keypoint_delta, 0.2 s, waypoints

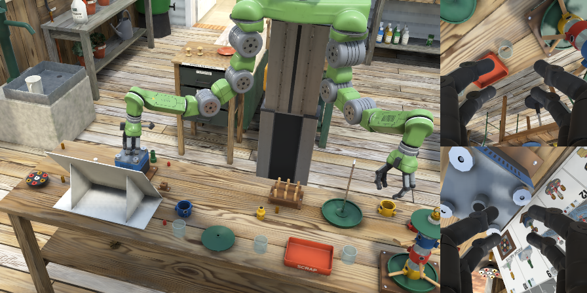R -374 1092 1499, -19 98 -6, 33 0 -94, 32, tips 18 -24 147, 18 24 147, -18 24 146, -18 -24 147. L 592 959 1103, -16 98 -13, 62 0 -79, 44, tips 18 30 146, 18 -30 147, -18 -29 146, -18 30 147. Base. Camera 1270, 1 58 81, 100 -1 0

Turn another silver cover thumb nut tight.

R503517492495500495512500492t500500500i500500500m500500500r500500500 L499500500504499496498499504t500500500i500500500m500500500r500500500 B500500500
